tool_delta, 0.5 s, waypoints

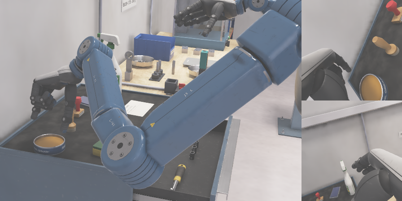R 182 330 1706, -69 58 -43, -64 -20 75, 136, tips 21 -15 175, 30 148 177, 6 149 178, -18 150 173, -40 147 146. L -295 572 1255, -24 92 -30, 81 2 -59, 79, tips 22 2 176, 22 -135 178, 9 -62 106, -14 -57 94, -31 -55 85. Camera 1631, 2 36 93, 100 -5 0

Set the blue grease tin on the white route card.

R500500500 L526503570500498500500t500499500i500500500m500500499r500500500l501500500
